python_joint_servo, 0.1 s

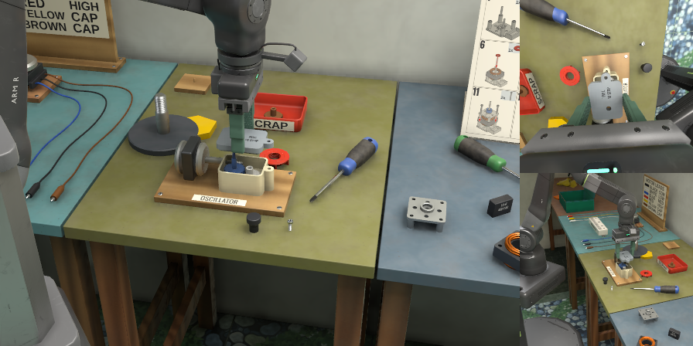R joints 68 29 86 0 64 -117, 176 -461 110, 0 0 -100, -75 66 0, 57. Torso joints 355. Base. Camera -702 -4 700, 73 -40 -56, -49 -87 -1
arm.servo_j([1.187, 0.512, 1.507, 0.004, 1.123, -2.036])
arm.gripper.move(0.057)
torso.move(0.355)
base.move(0.000, 0.000, 0.000)

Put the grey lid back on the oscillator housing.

arm.servo_j([1.189, 0.526, 1.524, 0.001, 1.092, -2.038])
arm.gripper.move(0.053)
